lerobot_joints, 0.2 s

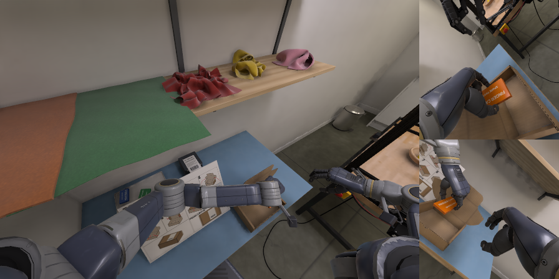R joints 103 51 -72 78 106 -81 -78, 391 -451 1049, 28 26 -93, 69 62 38, 36, tips 14 21 124, 23 72 125, 7 72 125, -10 40 66, -21 39 59. L joints -27 52 -70 68 19 -64 31, 380 -262 972, 17 11 -98, -52 85 0, 32, tips 14 -13 124, 15 -75 125, 6 -45 62, -10 -43 56, -22 -41 51. Torso joints 729. Base. Head 0 45. Camera 114 -3 1592, 71 0 -71, 0 -100 0
{"right_j1.pos": 103.3, "right_j2.pos": 51.4, "right_j3.pos": -72.5, "right_j4.pos": 77.7, "right_j5.pos": 106.0, "right_j6.pos": -81.2, "right_j7.pos": -77.9, "right_grip.pos": 38, "right_thumb_x.pos": 14.5, "right_thumb_y.pos": 21.1, "right_thumb_z.pos": 123.9, "right_index_x.pos": 23.4, "right_index_y.pos": 72.0, "right_index_z.pos": 125.0, "right_middle_x.pos": 6.6, "right_middle_y.pos": 72.3, "right_middle_z.pos": 125.1, "right_ring_x.pos": -9.7, "right_ring_y.pos": 40.1, "right_ring_z.pos": 65.8, "right_little_x.pos": -21.3, "right_little_y.pos": 38.5, "right_little_z.pos": 59.3, "left_j1.pos": -26.8, "left_j2.pos": 51.9, "left_j3.pos": -69.6, "left_j4.pos": 67.9, "left_j5.pos": 18.9, "left_j6.pos": -64.2, "left_j7.pos": 30.9, "left_grip.pos": 33, "left_thumb_x.pos": 14.4, "left_thumb_y.pos": -13.4, "left_thumb_z.pos": 124.4, "left_index_x.pos": 14.9, "left_index_y.pos": -74.7, "left_index_z.pos": 125.3, "left_middle_x.pos": 6.5, "left_middle_y.pos": -45.3, "left_middle_z.pos": 62.5, "left_ring_x.pos": -10.0, "left_ring_y.pos": -42.9, "left_ring_z.pos": 55.6, "left_little_x.pos": -21.8, "left_little_y.pos": -41.4, "left_little_z.pos": 51.0, "t1.pos": 728.6, "forward.pos": 0.0, "left.pos": 0.0, "turn_left.pos": 0.0, "pan.pos": -0.1, "tilt.pos": 45.1}

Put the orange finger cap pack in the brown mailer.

{"right_j1.pos": 103.3, "right_j2.pos": 51.4, "right_j3.pos": -72.5, "right_j4.pos": 77.7, "right_j5.pos": 106.0, "right_j6.pos": -81.2, "right_j7.pos": -77.9, "right_grip.pos": 37, "right_thumb_x.pos": 14.6, "right_thumb_y.pos": 21.0, "right_thumb_z.pos": 123.9, "right_index_x.pos": 23.4, "right_index_y.pos": 72.0, "right_index_z.pos": 125.0, "right_middle_x.pos": 6.6, "right_middle_y.pos": 72.3, "right_middle_z.pos": 125.1, "right_ring_x.pos": -9.8, "right_ring_y.pos": 40.0, "right_ring_z.pos": 65.3, "right_little_x.pos": -20.6, "right_little_y.pos": 38.7, "right_little_z.pos": 59.0, "left_j1.pos": -27.8, "left_j2.pos": 48.9, "left_j3.pos": -70.8, "left_j4.pos": 63.2, "left_j5.pos": 15.9, "left_j6.pos": -58.4, "left_j7.pos": 31.9, "left_grip.pos": 17, "left_thumb_x.pos": 15.2, "left_thumb_y.pos": -29.4, "left_thumb_z.pos": 122.4, "left_index_x.pos": 16.6, "left_index_y.pos": -59.2, "left_index_z.pos": 122.5, "left_middle_x.pos": 6.5, "left_middle_y.pos": -44.5, "left_middle_z.pos": 63.0, "left_ring_x.pos": -10.2, "left_ring_y.pos": -42.3, "left_ring_z.pos": 56.0, "left_little_x.pos": -21.4, "left_little_y.pos": -41.4, "left_little_z.pos": 51.0, "t1.pos": 728.7, "forward.pos": 0.0, "left.pos": -0.1, "turn_left.pos": 0.0, "pan.pos": -0.2, "tilt.pos": 45.0}
